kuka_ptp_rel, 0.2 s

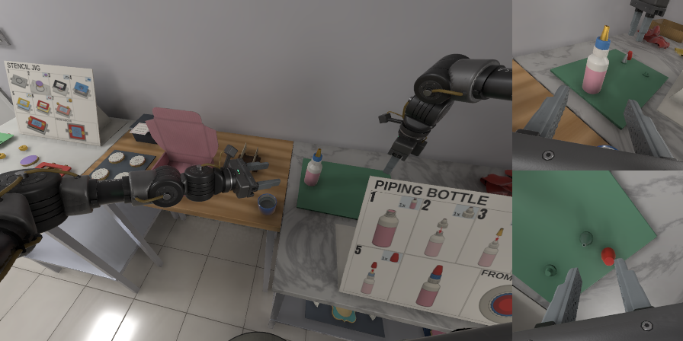R joints 111 49 -131 79 -69 19 78, 554 -498 106, 0 1 -100, 65 -76 -1, 39. L joints 73 22 -102 97 2 -5 -107, 556 -108 123, 27 -93 -26, -96 -28 0, 64. Torso joints 745. Camera 130 -12 592, 69 -9 -72, -13 -99 0

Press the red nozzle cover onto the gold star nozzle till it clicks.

R: PTP_REL {A1 -4.27, A2 1.59, A3 2.26, A4 -2.92, A5 0.92, A6 -1.40, A7 -7.03}
L: PTP_REL {A1 0.06, A2 -0.09, A3 0.01, A4 -0.09, A5 -0.10, A6 -0.02, A7 0.08}
